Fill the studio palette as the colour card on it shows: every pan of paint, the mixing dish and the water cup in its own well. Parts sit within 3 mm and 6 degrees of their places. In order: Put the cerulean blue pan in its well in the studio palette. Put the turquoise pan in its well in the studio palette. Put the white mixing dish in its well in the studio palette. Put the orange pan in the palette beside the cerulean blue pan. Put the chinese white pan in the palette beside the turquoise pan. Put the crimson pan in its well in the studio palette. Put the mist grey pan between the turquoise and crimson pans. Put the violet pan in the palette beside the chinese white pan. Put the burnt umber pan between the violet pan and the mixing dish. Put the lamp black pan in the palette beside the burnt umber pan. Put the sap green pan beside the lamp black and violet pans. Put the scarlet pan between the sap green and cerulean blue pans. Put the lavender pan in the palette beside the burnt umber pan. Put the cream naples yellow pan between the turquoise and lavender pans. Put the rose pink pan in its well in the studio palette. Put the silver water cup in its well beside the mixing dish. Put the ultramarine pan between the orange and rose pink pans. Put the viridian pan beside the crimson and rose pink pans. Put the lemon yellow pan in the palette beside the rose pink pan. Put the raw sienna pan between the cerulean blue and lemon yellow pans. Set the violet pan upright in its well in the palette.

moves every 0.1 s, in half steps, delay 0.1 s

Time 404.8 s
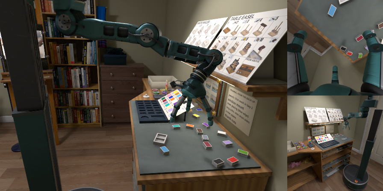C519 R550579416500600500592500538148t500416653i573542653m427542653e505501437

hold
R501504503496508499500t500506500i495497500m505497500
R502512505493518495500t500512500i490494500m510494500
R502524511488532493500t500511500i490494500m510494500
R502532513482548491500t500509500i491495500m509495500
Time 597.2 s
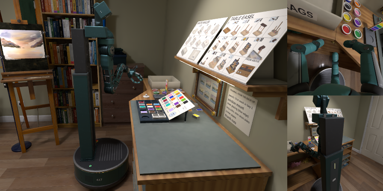C519 R494614692577563491488499401046t500457653i530517653m486508649e428618632

Rm509495494
Rm509495494
Rm509495493
Rm508495493
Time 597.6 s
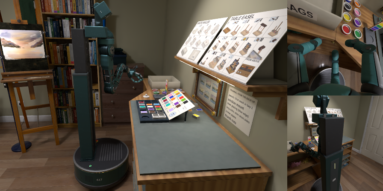C519 R494614692577563491488499401043t500452653i533519653m497502642e428618632

Rm508495493
Rm508496492
R502498496m507496492
R515490483496504502500m507496492
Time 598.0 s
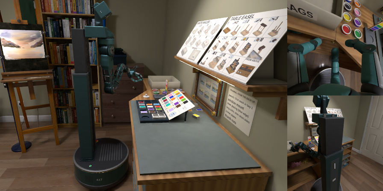C519 R494614692577563491488499401047t500452653i533519653m507496634e428618632

R531478464494510502500m507496491
R550464442490516503500m506496491
R566456425486518505500m506497491
R574450417486518505500m504497492
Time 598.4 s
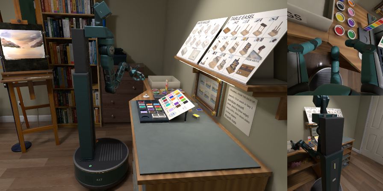C519 R500610684575564483482495402053t500452653i533519653m515491624e431618635

R577448413486518503500m503498493
R575448413488514501500t500503499m502499495
R572452415490508501500t500502499m501500496
R576454415492502499500t500500499m500500496
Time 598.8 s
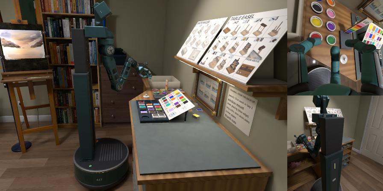C519 R516599665570563468471485406056t500452652i533519653m520489615e444615642

R579454412496498496500t500499499m500500496
R579460412500492494500t500499499m500500496
R579464412503488492500t500500499m500500496
R577472413507484490500t500501499m500500496
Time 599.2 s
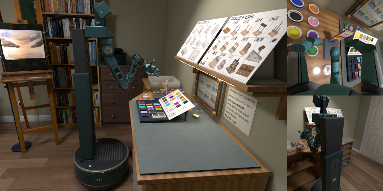C519 R533589646572561467472482406056t500453651i533519653m520489610e460610638

R576478415509482491500m500500496
R581488412513478493500t500502499m500500496
R585500410520478497500m500500496
R583516414528484504500t500502499m499500496
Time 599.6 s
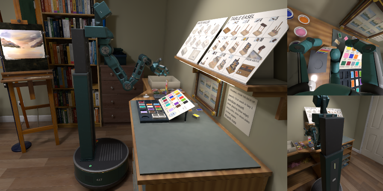C519 R550584628579558481484490402055t500454650i533519653m520489606e470606622

R578528426535490511500t500502499m499500496
R566536445541502517500t500502499m499500497
R555542460542514525500t500502499m499500497
R546548475544522531500t500502499
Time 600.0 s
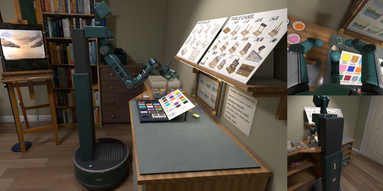C519 R567590612575566502491514401053t500457649i533519653m519489601e476600607

R541552483541528537500t500502499
R537556491533532543500t500502499
R533556494523534546500t500502499
R526558500509534547500t500502499
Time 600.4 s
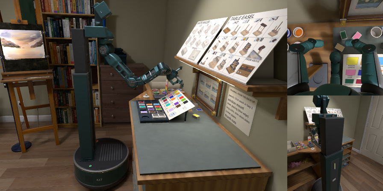C519 R576601608556582512465536414051t500459648i533519653m519489599e483593604

R520558501498532548500t500502499
R510556501491530545500t500502499
R504550498487528539500t500502499
R500542498486526531500t500502498
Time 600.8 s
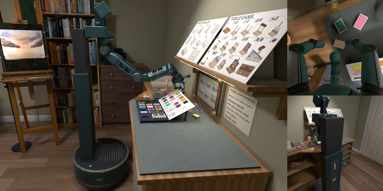C519 R580614607526597503435520427049t500462646i533519653m519489599e493583607

R498534498486524527500
R496526498486522521500
R496518498489518515500
R498510500493508508500
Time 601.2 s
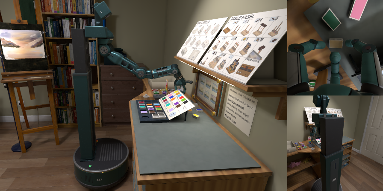C519 R579622606504599491420497440048t500464644i533519653m519489599e498576611

R500502500
hold
hold
R496506502
